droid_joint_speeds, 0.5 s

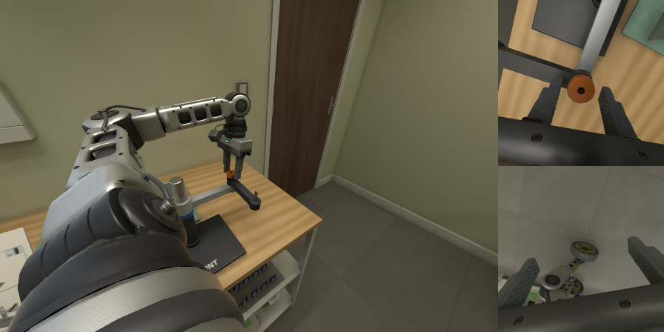R joints 90 135 -123 122 -109 63 -128, 100 -499 792, 0 0 -100, -87 -50 0, 110. L joints 29 95 -21 102 99 -105 19, 310 483 1006, -15 -2 -99, -14 99 0, 47. Torso joints 395. Base. Head 55 30. Camera 92 74 1293, 50 71 -50, 82 -57 0

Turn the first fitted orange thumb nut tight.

[0.00, 0.00, 0.00, 0.00, 0.00, 0.00, 0.00, 0.00, 0.04, 0.33, -0.28, 0.02, 0.32, 0.47, 1.62, 0.58, 0.000, 0.000, 0.000, 0.000, 0.00, 0.00]
